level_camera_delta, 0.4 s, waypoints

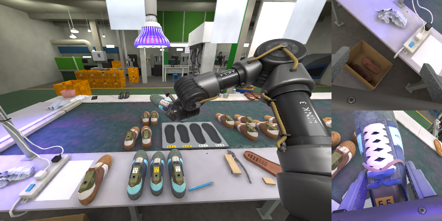R 28 257 546, -21 42 89, 63 -64 45, 56. L -620 306 46, -42 62 66, 82 -5 57, 110. Base. Head -24 26. Camera 579, 0 44 90, 100 0 0

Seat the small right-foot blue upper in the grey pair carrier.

R539565541467532521491 L500500499 B500500500
